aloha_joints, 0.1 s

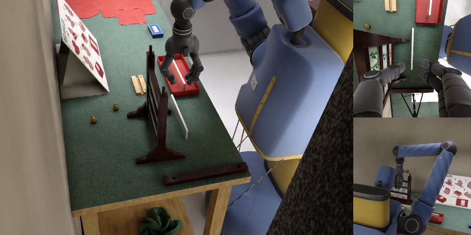R joints 149 16 -106 114 -66 55 11, 506 64 216, -5 -1 -100, -100 0 5, 33, tips 0 -29 176, 15 27 178, -15 27 178. Torso joints 321. Base. Camera 831 1099 1010, -22 -71 -67, -97 24 6
[2.606, 0.284, -1.846, 1.985, -1.155, 0.963, 0.190, 0.22, 0.000, -0.029, 0.176, 0.015, 0.027, 0.178, -0.015, 0.027, 0.178, 0.321, 0.000, 0.000, 0.000]

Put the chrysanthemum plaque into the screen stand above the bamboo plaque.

[2.543, 0.313, -1.840, 2.077, -1.103, 0.886, 0.254, 0.22, 0.000, -0.029, 0.176, 0.015, 0.028, 0.178, -0.015, 0.027, 0.178, 0.321, 0.000, 0.000, 0.000]
